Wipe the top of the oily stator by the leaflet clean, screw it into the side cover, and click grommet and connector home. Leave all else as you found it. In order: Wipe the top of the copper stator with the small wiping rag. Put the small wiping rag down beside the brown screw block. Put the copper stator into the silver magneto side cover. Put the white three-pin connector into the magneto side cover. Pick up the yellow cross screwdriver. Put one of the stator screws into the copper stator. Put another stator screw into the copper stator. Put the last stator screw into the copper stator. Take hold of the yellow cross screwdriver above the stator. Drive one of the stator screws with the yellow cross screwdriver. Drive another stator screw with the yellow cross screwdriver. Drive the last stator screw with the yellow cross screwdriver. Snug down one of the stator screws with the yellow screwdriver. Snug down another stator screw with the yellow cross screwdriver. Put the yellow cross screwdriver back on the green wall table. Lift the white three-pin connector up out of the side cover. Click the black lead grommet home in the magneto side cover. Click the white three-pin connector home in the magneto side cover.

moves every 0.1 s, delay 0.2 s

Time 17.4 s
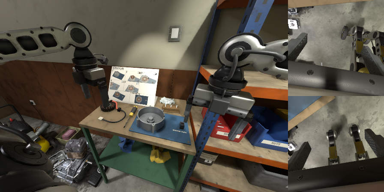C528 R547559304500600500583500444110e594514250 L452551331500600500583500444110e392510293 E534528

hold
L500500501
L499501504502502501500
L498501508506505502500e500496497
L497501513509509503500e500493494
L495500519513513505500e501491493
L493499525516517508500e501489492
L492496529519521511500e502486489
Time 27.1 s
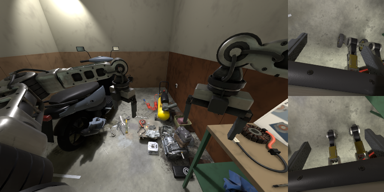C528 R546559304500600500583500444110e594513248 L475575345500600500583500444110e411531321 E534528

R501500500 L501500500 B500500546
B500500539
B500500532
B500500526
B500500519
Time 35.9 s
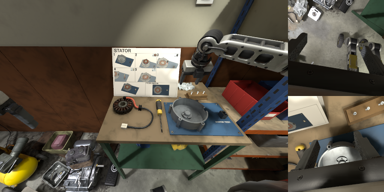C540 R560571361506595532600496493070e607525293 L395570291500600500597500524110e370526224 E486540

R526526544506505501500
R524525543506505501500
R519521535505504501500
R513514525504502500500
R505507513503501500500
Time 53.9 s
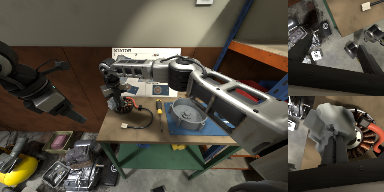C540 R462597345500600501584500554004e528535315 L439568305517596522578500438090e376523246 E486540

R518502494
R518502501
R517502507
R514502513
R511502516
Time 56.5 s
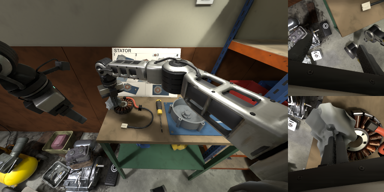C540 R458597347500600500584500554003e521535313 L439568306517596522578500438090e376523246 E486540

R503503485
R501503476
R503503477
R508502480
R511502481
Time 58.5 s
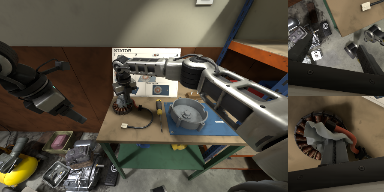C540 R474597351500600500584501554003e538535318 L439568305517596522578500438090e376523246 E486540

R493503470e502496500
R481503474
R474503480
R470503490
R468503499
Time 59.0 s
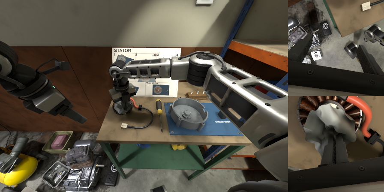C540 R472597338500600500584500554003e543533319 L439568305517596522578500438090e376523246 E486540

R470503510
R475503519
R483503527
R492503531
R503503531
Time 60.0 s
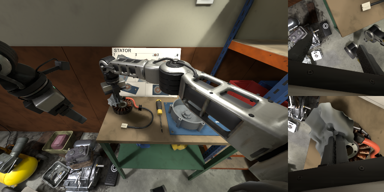C540 R460597351500600500584500554003e520535313 L439568305517596522578500438090e376523246 E486540

R507503481
R511502485
R514503487
R517503494
R519503502
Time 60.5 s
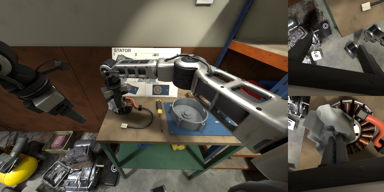C540 R465597341499600501584500554003e532534317 L439568305517596522578500438090e376523246 E486540

R518503507
R514503512
R510503516
R507503519
R505503520
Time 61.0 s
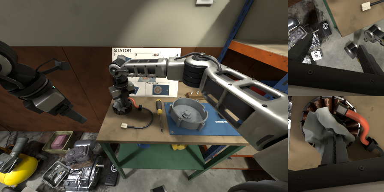C540 R472597344499600500584501554003e540533319 L439568305517596522578500438090e376523246 E486540

R502503514
R501503506
hold
hold
R501488501
R502472501
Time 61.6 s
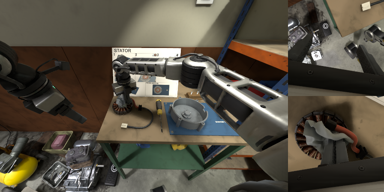C540 R474597350500600500584501554003e538534318 L439568306517596522578500438090e376523246 E486540

R507457500
R515452499
R526455499
R533463500
R533474499
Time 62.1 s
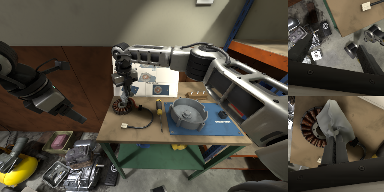C540 R477581350500600500584500554003e542526319 L439568305517596522578500438090e376523246 E486540

R527484499
R515493499
hold
R500500500
hold
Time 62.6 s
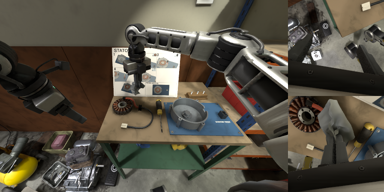C540 R492569350499600500584500554003e556520318 L439568305517596522578500438090e375523246 E486540

hold
hold
hold
hold
hold
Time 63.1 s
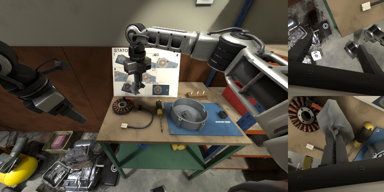C540 R492569350500600500584500554003e556520318 L439568305517596522578500438090e376523246 E486540

hold
hold
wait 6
R512499502501502500500
R525499503503505499500
R540498505505508499500
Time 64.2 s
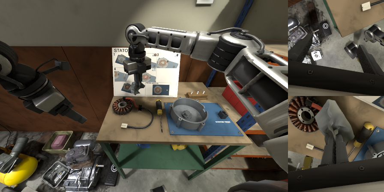C540 R492569350500600500584500554003e556520318 L439568305517596522578500438090e376523246 E486540

R548498506506510499500e544495490
R553498507506511500500
R553498507506510500500 L501501501500498500466
R554498506506510500500 L502503505497488498500
R553498507506511500500 L505505510494475495500
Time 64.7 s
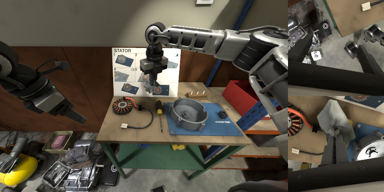C540 R512568352501600509591495541003e575519314 L439568305517596522578500438090e376523246 E486540

R553497507506511500500 L507507515492463494500e510495519
R553497507506510500500 L509508519490455493500e513494523
R553498509507510501500 L510508520490451493500e514497524
R552500513507511501500 L510509520490451493500e515497523
R548502520507511501500 L509509520491451494500
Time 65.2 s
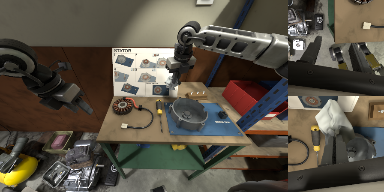C540 R541566356503598520597492522003e597521303 L442571312515597519598488484056e379521254 E486540

R544505529507511502500 L509509520492450495500
R537509537507511502500 L509510519492450495500
R531511543507511502500 L509509520492450495500
R526513546508511502500e491502510 L509509520492450496500
R523516546508510503500 L510509519493450497500
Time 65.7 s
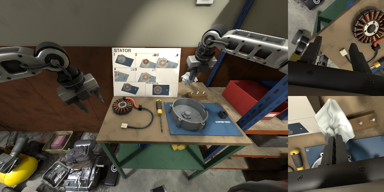C540 R565568368505595531600494501003e606525295 L447576322510599514570483569056e388520266 E486540

R520522541507509503500 L510509519494450498500
R516528534506507502500 L509509520494450498500e522499518
R510532525504504501500 L509509520494450498500e523499517
R505535517 L510508520495449499500e524500516
R501538511 L510509519496449500500
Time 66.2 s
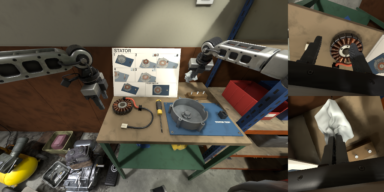C540 R578579390507591541599500484003e601529300 L452581332505600507486494599056e399521276 E486540

R500538508 L509509520496450500500
R500533505 L509508519496451501500
R499526503500500500540 L509508518497454501500
R499515502500500500540 L507506513498465501500
R499505501500500500540 L504504508499478501500
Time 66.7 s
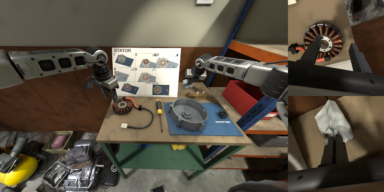C540 R580597396507590543598500483003e596536305 L457585343501600501413500549056e413522285 E486540

R499499500500500500523 L501501504500490501500
hold
hold
hold
L500500500
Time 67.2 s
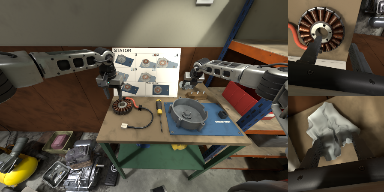C540 R579601397507590542598500483060e595537305 L459587347499600500401500514056e420523288 E486540

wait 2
R500486495
R498471490
R496459484
R493457478
R488462470
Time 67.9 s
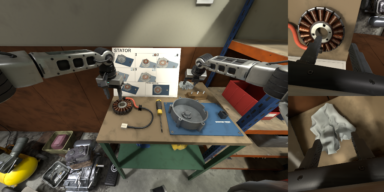C540 R579593394507590543598500482060e597535304 L459587347499600500401499514056e419523288 E486540

R482471463
R476484457
R473494455e514496484
R471499455e511497487
R469500456e507497491
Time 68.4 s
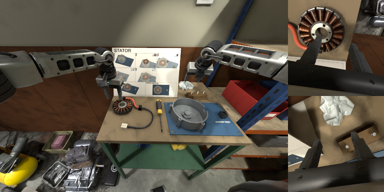C540 R570578375507590543598500483060e607529294 L459587347500600500401500514056e420523288 E486540

R468501456
R468502456
R467501457
R466501457
R466501458
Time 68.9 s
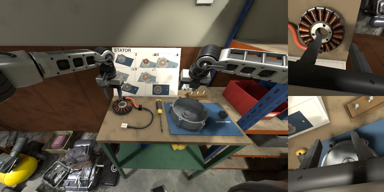C540 R554577352508590543598500482060e611528290 L459587347500600500401500514056e420523288 E486540

R469501460
R476501469
R483501479500500500500
R491501490
hold
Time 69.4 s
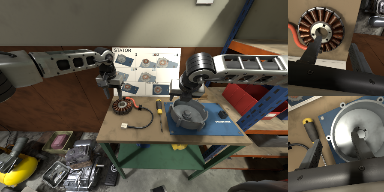C540 R538577333508590543598500482060e606526296 L459587347499600500401499514056e420523288 E486540

R500500500
hold
B500500499
B500500491
B500500477
R501500500 L501500500 B500500460
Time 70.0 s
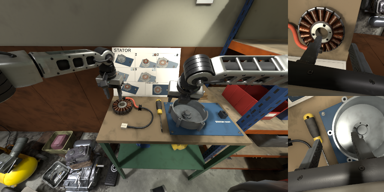C540 R537577331508590543598500482060e604526297 L459587347500600500401500514056e419523287 E486540

R502500500 L502500500 B500500446
B500500436
L501500500 B500500431
R500500499 B500500430
B500500435
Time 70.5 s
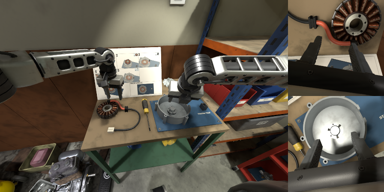C540 R537577331508590543598500482060e602526300 L459587347500600500401500514056e418523285 E486540

B500500444
B500500457
B500500473
R499500501 L499500500
R498500501 L498500500
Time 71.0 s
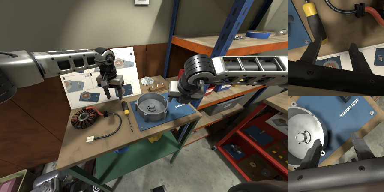C540 R537577331507590543598500482060e604526298 L459587347499600500401499514056e419523287 E486540

hold
hold
hold
R490501496499503502476 L490500494500497500500
R477503492498507504500 L478500487500494500500
